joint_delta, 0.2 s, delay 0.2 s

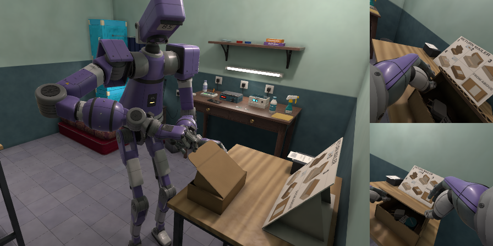R joints 71 66 -77 124 20 -19 65, 464 -94 1014, 28 47 -84, 76 43 49, 33, tips 15 23 125, 24 71 125, 6 71 125, -10 40 66. L joints 16 13 -42 107 -60 -81 152, 456 126 893, 89 -11 -43, -12 -99 0, 0, tips 16 -39 124, 24 -55 125, 7 -53 125, -10 -43 56. Torso joints 493. Base. Camera 1042 -592 1429, -72 59 -38, 62 78 5

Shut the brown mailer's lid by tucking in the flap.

R642343415593596137456509t500494500i500505500m500505500r500500500 L500501500501503503499499t499488496i498509496m499506497r500501501
